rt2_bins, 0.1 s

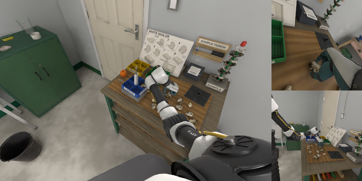R 464 -469 34, 0 2 -100, -32 -95 -2, 23, tips 15 17 124, 15 68 126, 7 43 68, -10 40 61, -21 39 55. Base. Head -24 49. Camera 64 -36 694, 60 -26 -76, -41 -91 0

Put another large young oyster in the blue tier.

0 131 137 138 128 128 128 232 128 128 128 128 128 128 128 128 128 128 128 128 128 129 128 128 128 128 128 128
